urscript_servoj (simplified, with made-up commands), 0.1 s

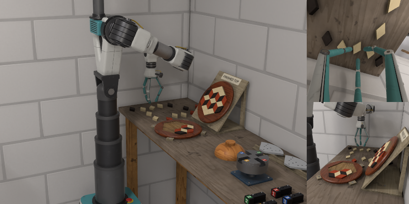R joints 64 -8 -89 77 -116 89 96, 355 241 853, 0 0 -100, -98 18 0, 43, tips 0 -28 199, 24 14 199, -24 14 199. Torso joints 444. Base. Camera -617 -1912 1596, 40 87 -30, 91 -42 0
servoj([1.1255, -0.1449, -1.5610, 1.3412, -2.0264, 1.5468, 1.6715])
rq_move(193)
set_thumb([0.000, -0.028, 0.199])
set_index([0.024, 0.014, 0.199])
set_middle([-0.024, 0.014, 0.199])
set_torso([0.444])
set_base([0.000, 0.000, 0.0000])

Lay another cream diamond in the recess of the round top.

servoj([1.1149, -0.1606, -1.5673, 1.3098, -2.0314, 1.5287, 1.6463])
set_middle([-0.023, 0.013, 0.199])
set_base([0.000, 0.000, 0.0004])
